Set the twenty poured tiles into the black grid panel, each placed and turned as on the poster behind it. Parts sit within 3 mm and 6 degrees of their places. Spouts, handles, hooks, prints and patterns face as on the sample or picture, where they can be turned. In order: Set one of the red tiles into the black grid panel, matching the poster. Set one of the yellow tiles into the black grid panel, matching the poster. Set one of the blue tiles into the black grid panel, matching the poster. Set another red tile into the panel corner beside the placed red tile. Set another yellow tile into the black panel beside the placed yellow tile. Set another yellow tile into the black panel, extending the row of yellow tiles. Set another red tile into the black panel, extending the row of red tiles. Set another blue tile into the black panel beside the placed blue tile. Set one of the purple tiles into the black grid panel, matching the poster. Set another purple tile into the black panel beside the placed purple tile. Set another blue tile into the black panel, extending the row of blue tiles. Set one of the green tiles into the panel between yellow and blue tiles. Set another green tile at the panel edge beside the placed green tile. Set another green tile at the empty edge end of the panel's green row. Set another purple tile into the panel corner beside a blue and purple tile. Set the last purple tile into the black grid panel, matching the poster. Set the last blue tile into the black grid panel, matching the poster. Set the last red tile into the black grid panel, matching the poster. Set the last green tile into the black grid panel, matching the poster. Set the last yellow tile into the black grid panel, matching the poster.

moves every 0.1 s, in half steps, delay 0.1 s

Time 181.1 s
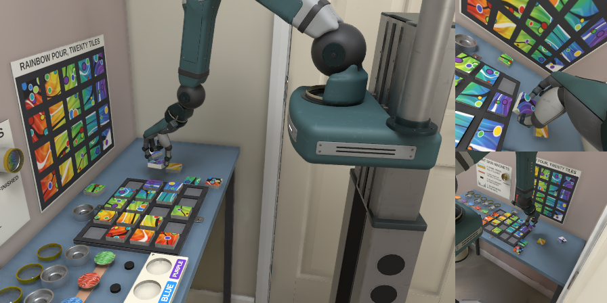C525 R449634510503600496409504541025t515519624i515575625m507545563e497495495

R439530469503484499500
R463534480502490501500
R481526489
R493512495
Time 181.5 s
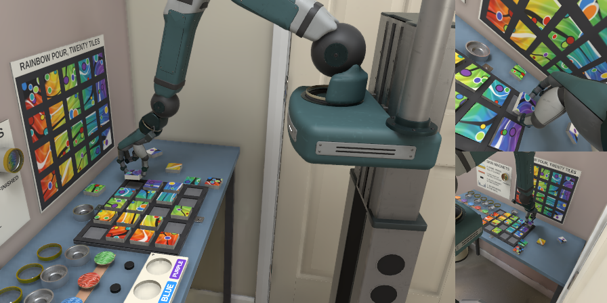C525 R435640504506600499404506528025t515519624i515575625m507545563e490503491

Rt499510498
hold
hold
R503508499
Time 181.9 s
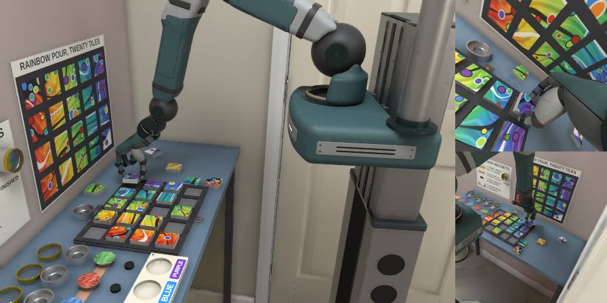C525 R435642503505600499404505528025t515519624i515575625m507545563e489505491

R505518498
R505518498498502499500
R501512498
R499508502
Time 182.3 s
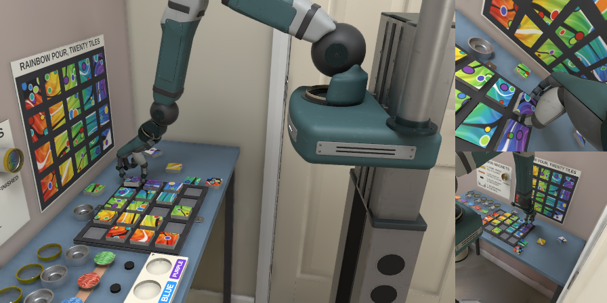C525 R435645503505600498404506529025t514519624i515575625m507545563e488507491

R499504504
R498502506501500503500
Rt501510499
R499502502502500505500
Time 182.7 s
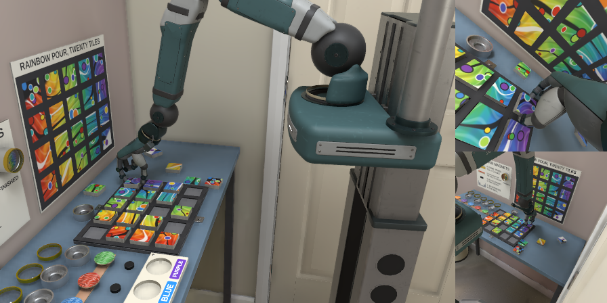C525 R435646503505600499404505529025t514519624i515575625m507545563e488508491

R502504501503500510500
hold
hold
hold
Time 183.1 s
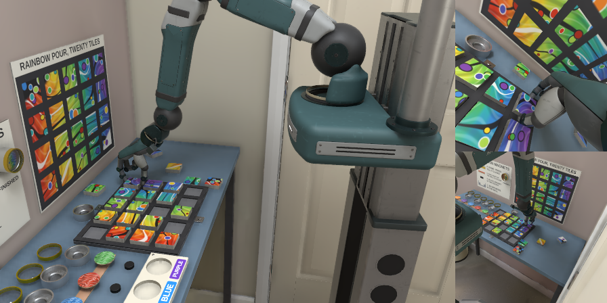C525 R435646504500600500404500529025t515519624i515575625m507545563e488509491

R498500499t500505499i501495499
R497498501t499500500i500499500
R497498501t500498500i500502500
Rt500497500i500503500
hold
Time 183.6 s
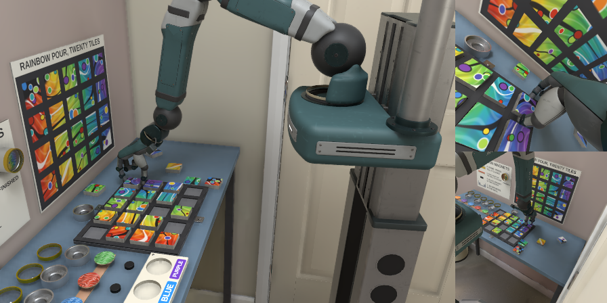C525 R435646504500600500404500529028t515517624i515575625m507545563e488509491

Rt500499500i500501500
hold
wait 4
R500496500
R500490500
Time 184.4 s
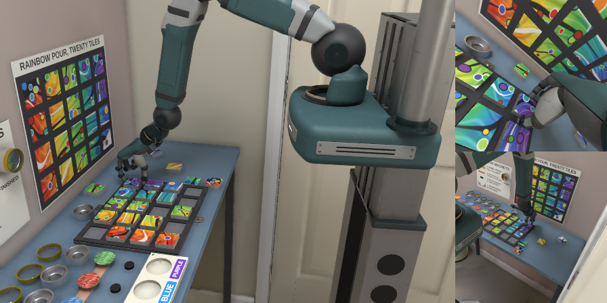C525 R434646504500600500404500529031t515515624i515577625m507545563e488509491

R500480500m500499504
R501470504i500501500m500499506
R501458520500504500500
R501452543500508500500m500500506
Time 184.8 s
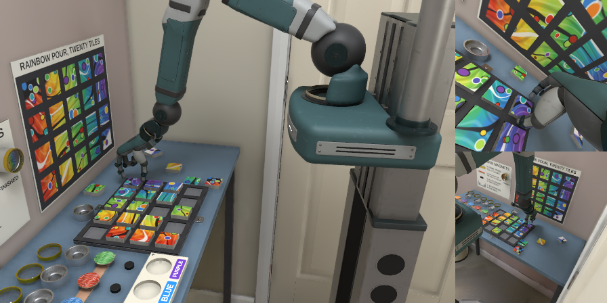C525 R434642504500600500404500529030t515515624i515577625m507544566e489506491

R503458580500514500500m500500506
R505470610503518499500
R505482627503520499500
R507494632503522499500
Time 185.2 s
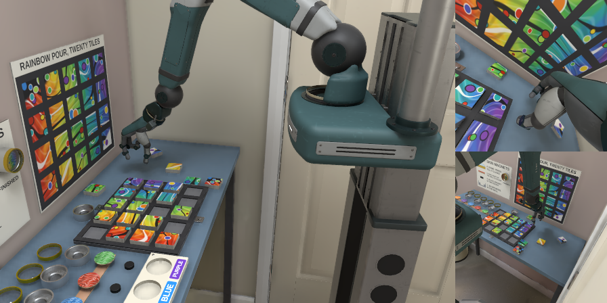C525 R435633519500600501408500538030t515515624i515578625m507543573e495500498

R509506633503520499500
R508516631503518499500
R508528618503516499500
R507536598503512499500
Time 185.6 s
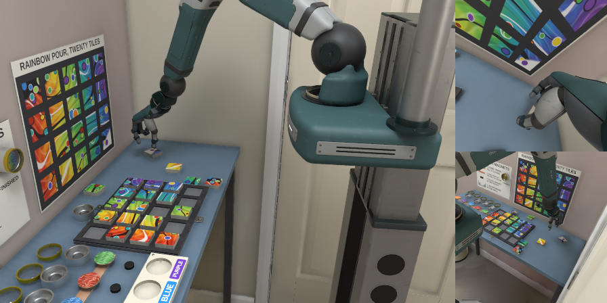C525 R436634547502600502415500552030t515515624i515578625m507544574e499505510

R504540565502508501500
R504538536502504501500
R503524514
hold
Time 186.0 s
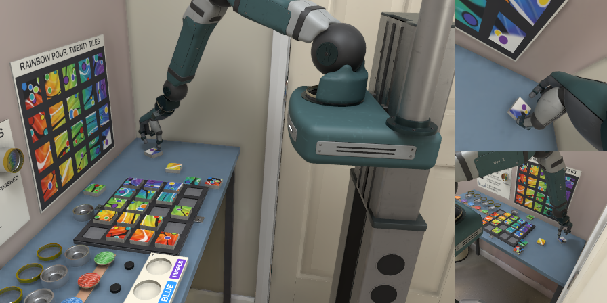C525 R437643563503600503418501558030t515515624i515578625m507544574e499516519

hold
hold
R500512500t500499500i500502500
R500524500
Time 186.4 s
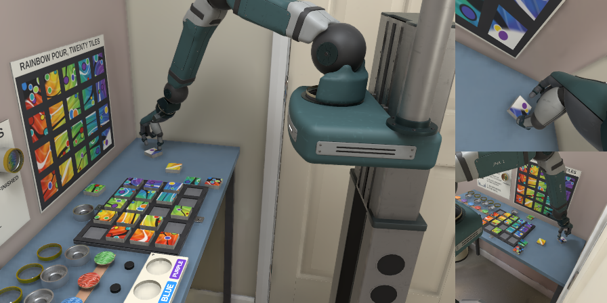C525 R437643563502600503418500558030t515515624i515578625m507544574e499516519

R500528500
R500522500
hold
hold
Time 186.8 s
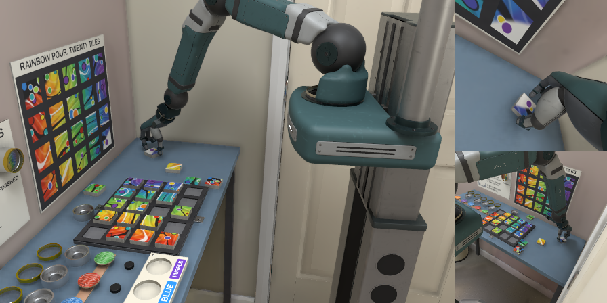C525 R437648563502600503418500558032t515514624i515580625m507544574e498520519

R500500500
hold
Rt500505500i500495500
hold
Rt500505500
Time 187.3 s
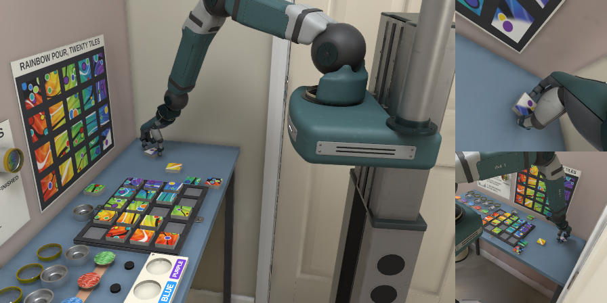C525 R437649563502600503418500558029t515516624i515578625m507544574e498520519

Rt500504500i500496500
Rt500502500i500498500
Rt501506499i501494499m500500498
Rt501510498i501490498m500500497
Ri501490499m500500497
Rt501511498i501490499m500500497
R500500500503494497500m500500497
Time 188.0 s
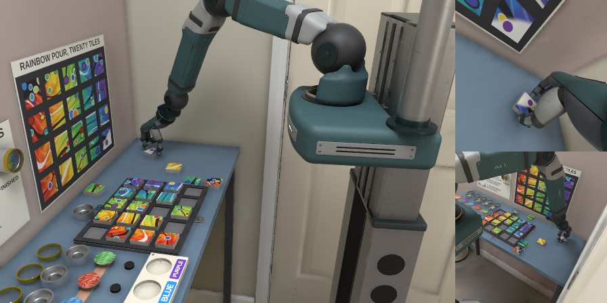C525 R437649563502600503418500558025t515519624i515575625m507544571e498520519

R498500499508488495500m500500497
R499500497510484495500i501489498m500500497
R499496497508486495500
R501482498506492496500m500500497
